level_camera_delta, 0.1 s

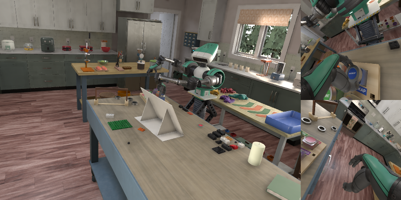R 65 576 2403, 1 100 0, -98 1 -20, 60, tips 15 9 124, 24 84 126, 6 84 125, -10 40 66, -22 39 59. L 170 671 2024, 0 100 0, -54 0 -84, 55, tips 16 -10 125, 24 -80 126, 6 -80 126, -11 -43 56, -22 -41 51. Base. Camera 770, 3 34 94, 100 -8 0

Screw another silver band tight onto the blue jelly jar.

R500500500t500500500i500500500m500500500r500501499l500500499 L500500500500491500503t500501500i500497500m500497500r500500500l500500500 B500500500
